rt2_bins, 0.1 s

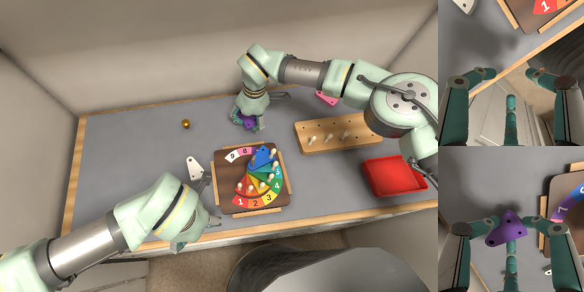R 632 -31 59, 0 0 -100, -66 75 0, 41, tips 0 -28 147, 23 14 146, -25 15 147. L 372 218 123, 0 -1 -100, -28 -96 1, 55, tips 0 35 147, 30 -18 146, -31 -18 146. Base. Camera 284 151 683, 43 -9 -90, -30 -95 -5

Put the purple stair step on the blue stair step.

0 119 129 139 128 128 164 209 128 128 128 128 128 128 128 128 128 128 128 128 128 128 128 157 128 128 128 128 128 128 128 128 128 128 128 128
